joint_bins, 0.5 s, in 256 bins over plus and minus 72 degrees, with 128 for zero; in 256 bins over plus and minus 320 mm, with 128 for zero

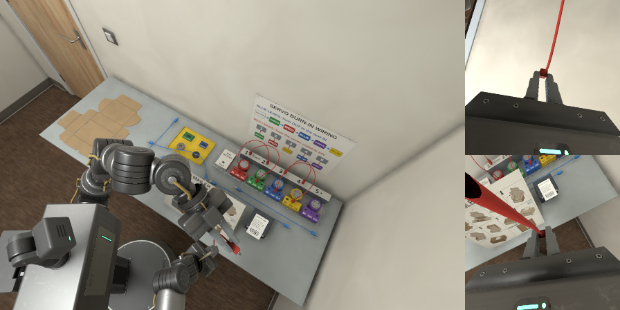R joints 117 12 -93 110 -64 -5 150, 529 29 361, 43 39 -82, 67 -74 0, 14. L joints 152 0 -103 38 -67 46 -68, 570 -16 805, 58 -58 -58, 71 71 0, 14. Torso joints 759. Base. Camera 533 -112 1404, 7 47 -88, 100 -3 6

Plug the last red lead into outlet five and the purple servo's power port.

128 128 128 128 128 128 128 0 128 127 127 127 128 129 128 0 128 128 128 153
